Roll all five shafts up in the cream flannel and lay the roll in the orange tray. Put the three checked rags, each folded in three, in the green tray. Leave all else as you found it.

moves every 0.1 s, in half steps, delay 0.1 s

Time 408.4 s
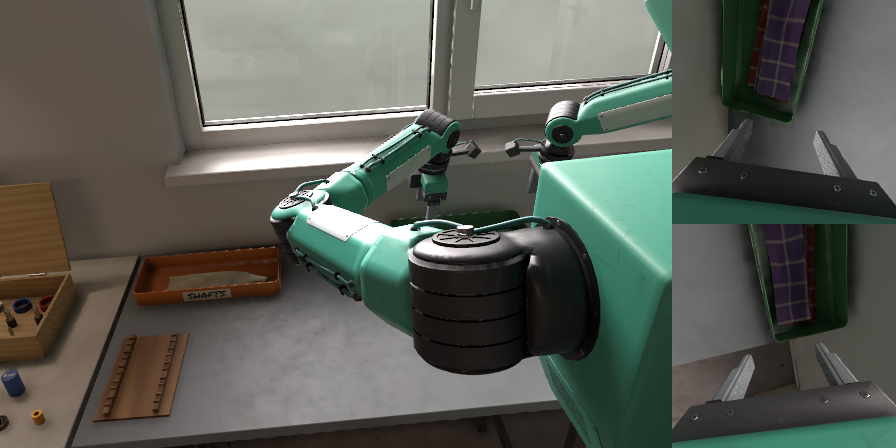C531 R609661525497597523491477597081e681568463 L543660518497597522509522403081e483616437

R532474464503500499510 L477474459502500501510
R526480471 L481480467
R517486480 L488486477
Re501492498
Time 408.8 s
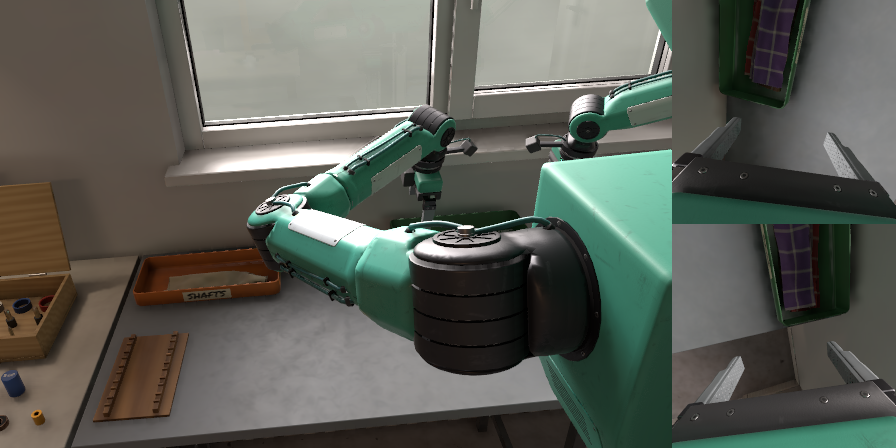C531 R616655518497597525491475596110e690563459 L538655510497597524508524403110e475615432

L499498497500500500500
hold
hold
hold
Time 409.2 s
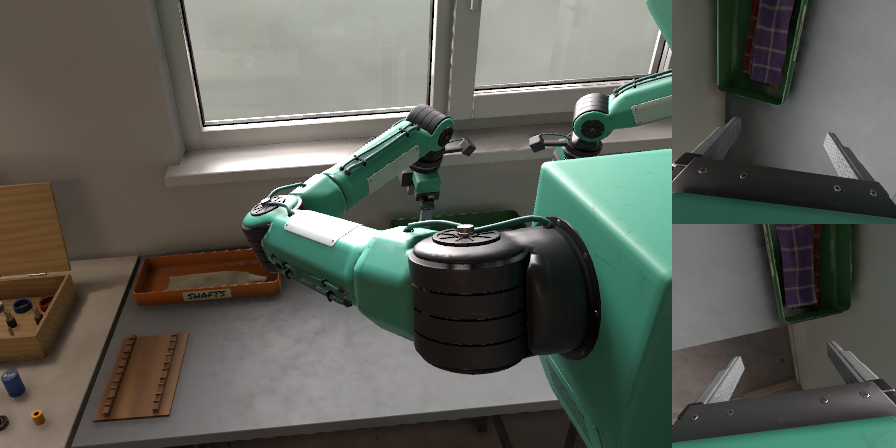C531 R617655517497597524491476597110e690562459 L537654509497597524508524403110e474615432

hold
L503498499
L506498502
R501498498
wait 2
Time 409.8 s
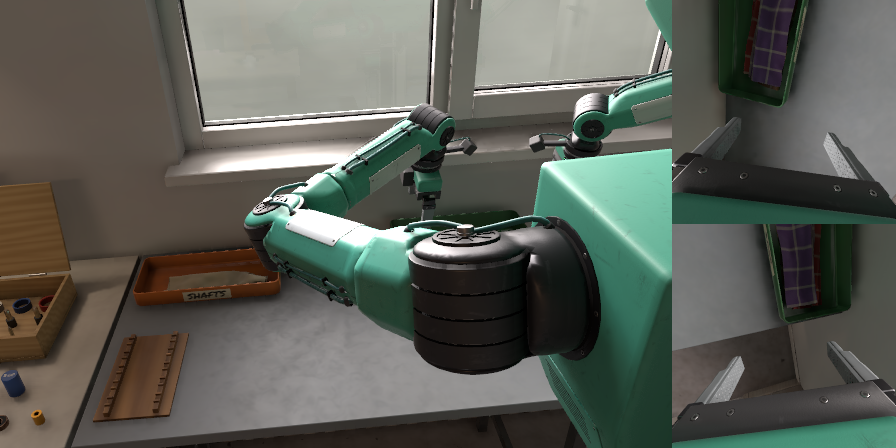C531 R617655517497597524491476597110e690562459 L538654510497597524508524403110e475615432

hold
hold
hold
hold
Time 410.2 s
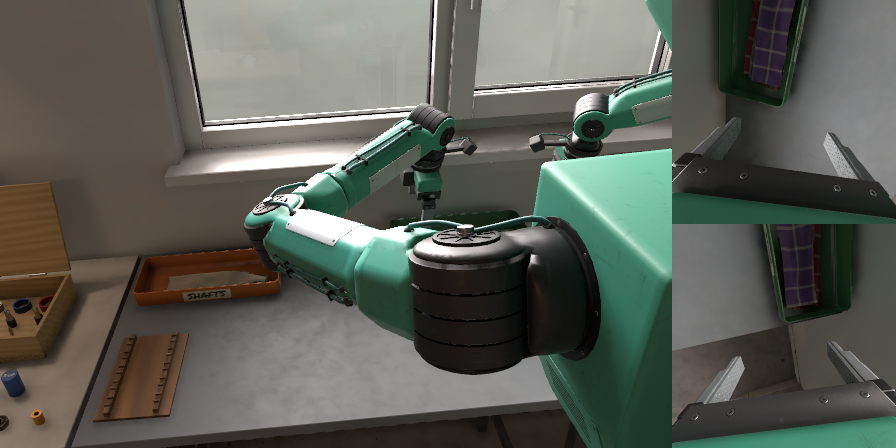C531 R617655517497597524491476597110e691562459 L538654510497597524508524403110e475615432

hold
hold
hold
hold
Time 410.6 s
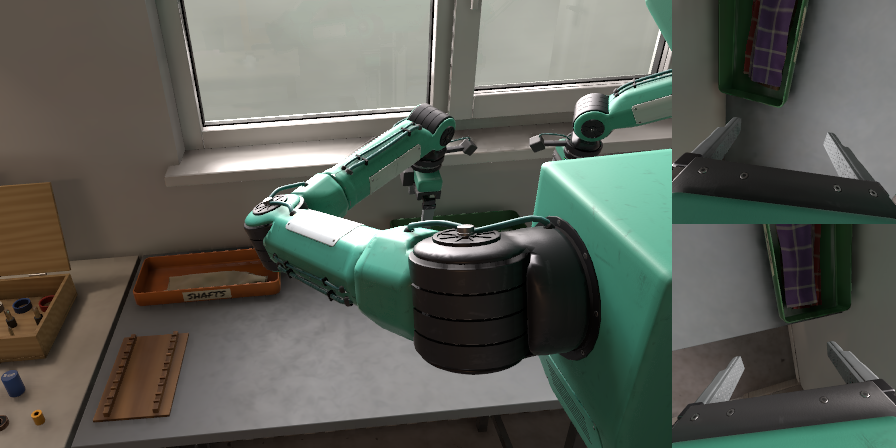C531 R617655517497597524491476597110e691562459 L538654510497597524508524403110e475615432

done
